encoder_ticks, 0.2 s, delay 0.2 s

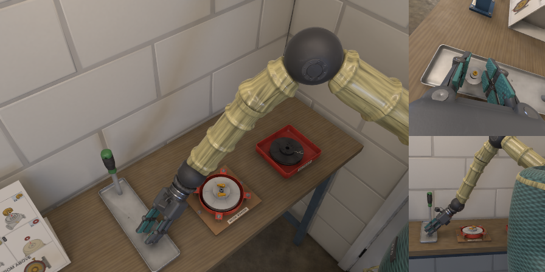R joints 124 -9 14 97 101 -31 35, 816 143 46, 31 69 -65, 91 -42 -1, 34. Torso joints 698. Base. Camera 463 503 1042, 28 -59 -76, -91 -42 0
3462,1943,2209,3148,3199,1697,2447,34,698,0,0,2048

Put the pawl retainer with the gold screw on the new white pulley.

3454,1940,2210,3141,3206,1700,2440,34,698,0,0,2048
